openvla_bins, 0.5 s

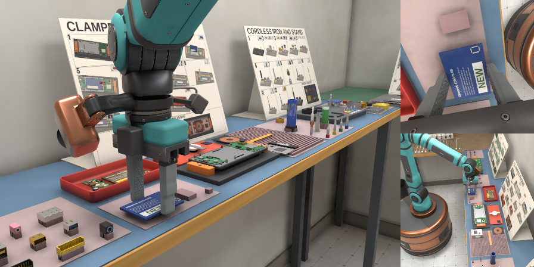R -71 95 556, 1 97 25, 76 15 -63, 55. Camera 248, -1 -97 -24

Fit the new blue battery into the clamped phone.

151 87 155 128 128 128 114
